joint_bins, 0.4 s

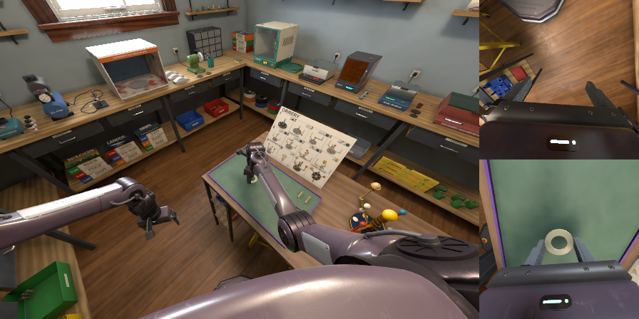R joints 28 -1 -2 61 11 -88 128, 594 -213 54, 0 0 -100, 69 -72 0, 57. L joints 76 42 -113 88 -57 -9 135, 459 235 41, 0 0 -100, 0 100 0, 110. Torso joints 826. Base. Camera 134 -18 755, 64 -17 -75, -26 -97 0

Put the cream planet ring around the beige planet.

99 143 150 183 140 101 121 109 128 128 128 127 128 128 128 255 128 128 128 128
